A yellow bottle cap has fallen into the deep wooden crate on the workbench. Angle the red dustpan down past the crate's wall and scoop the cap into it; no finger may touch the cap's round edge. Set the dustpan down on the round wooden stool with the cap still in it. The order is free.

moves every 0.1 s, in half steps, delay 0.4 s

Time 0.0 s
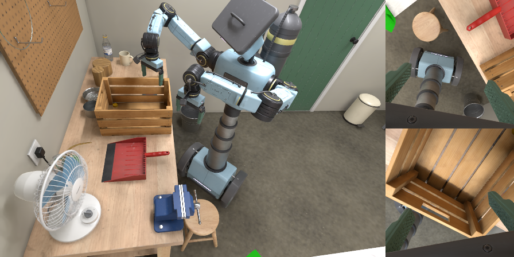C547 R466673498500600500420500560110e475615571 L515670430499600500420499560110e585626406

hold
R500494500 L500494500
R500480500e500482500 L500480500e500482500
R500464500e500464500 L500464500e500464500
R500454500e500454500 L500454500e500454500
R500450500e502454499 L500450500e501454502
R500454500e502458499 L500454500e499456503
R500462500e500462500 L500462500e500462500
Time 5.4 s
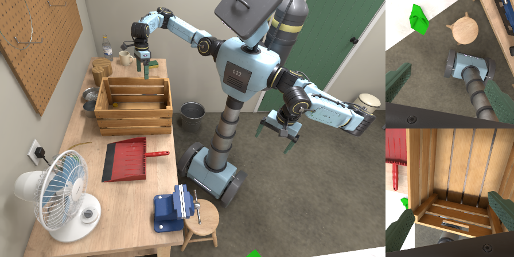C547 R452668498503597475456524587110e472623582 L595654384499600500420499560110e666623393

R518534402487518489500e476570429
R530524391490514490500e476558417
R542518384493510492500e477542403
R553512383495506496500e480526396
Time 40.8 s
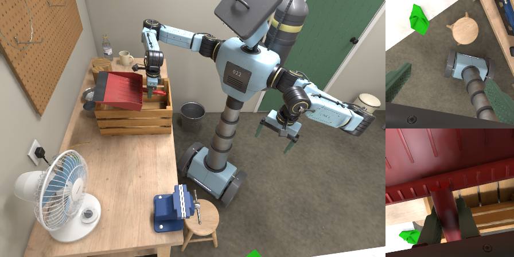C547 R465682474486599498484499599021e458630551 L595654384499600500420500560110e666623393

R557506415500502496500
R557506415500502496500e525496406
R556508416500500496500e529500413
R554516421500500496500e533504417
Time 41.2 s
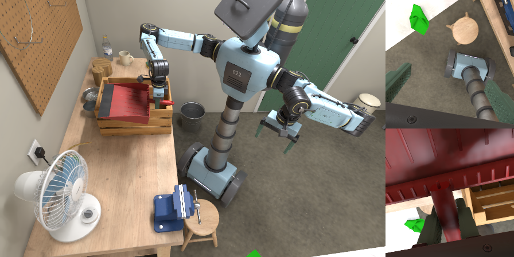C547 R478682455494600499485500599021e458627529 L595654384499600500420500560110e666623393

R553526431498500497500
R549542445498500497500
R547560457500500496500
R544576468500500496500
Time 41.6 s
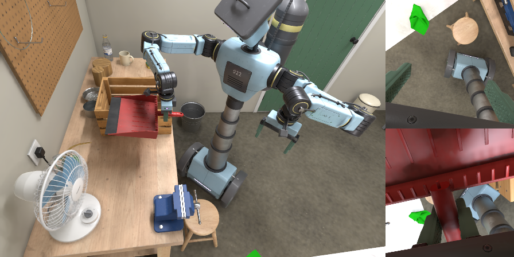C547 R490684436499600500486499599021e463627508 L595654384499600500420500560110e666623393

R540586477500502496500
R538588481502502495500e522548474
R537588484502500495500e525546472
R532586487500498496500e524548477
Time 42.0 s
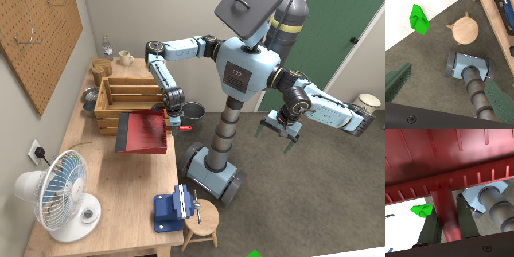C547 R501696424504600501486500599021e470633494 L595654384499600500420499560110e666623393

R525584491500500496500e522550483
R518578495500500496500e521550488
R511574499500500496500e518546495
R507566501500500496500e516538496
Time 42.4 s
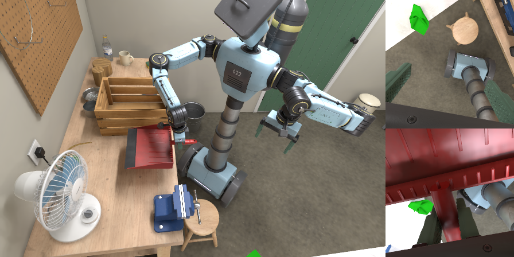C547 R510716420510599502486499599021e475644487 L595654384499600500420499560110e666623393

R504556502501502497500e514532497
R503538501e511522499
R502522499498500501500e506512499
R500510500e502504499
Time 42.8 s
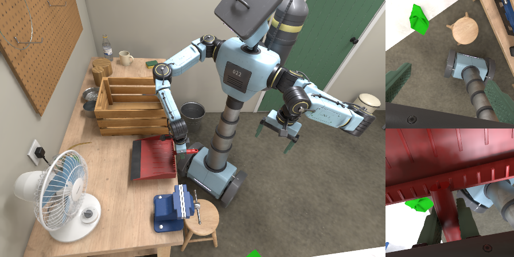C547 R514733418516599502486500599021e480655484 L595654384499600500420499560110e666623393

hold
hold
hold
R500498500
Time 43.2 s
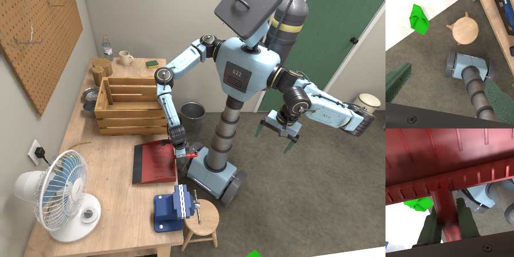C547 R514741419518598502486500599021e482661484 L595654384499600500420499560110e666623393

R500502500500500500500
R500506500
R500508500500500500500
R499506498500500500500
R500506500
R500508500500500500500
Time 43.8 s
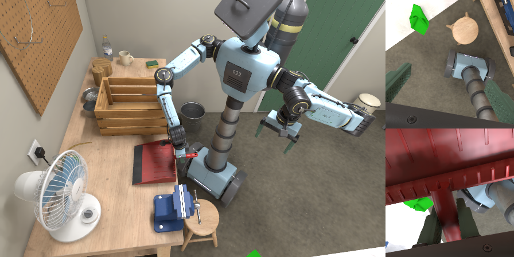C547 R514741419518598502486500599021e482662484 L595654384499600500420499560110e666623393

R500510500501500497500
R499510503
R501508502
R500498500500500500500
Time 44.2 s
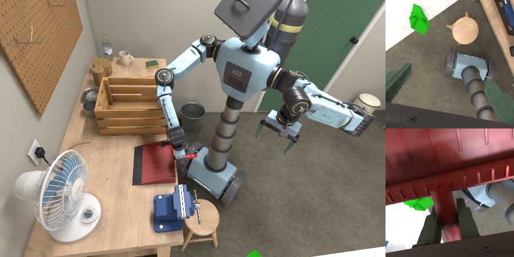C547 R514743418519598502486500599021e483663484 L595654384499600500420499560110e666623393

hold
hold
hold
hold
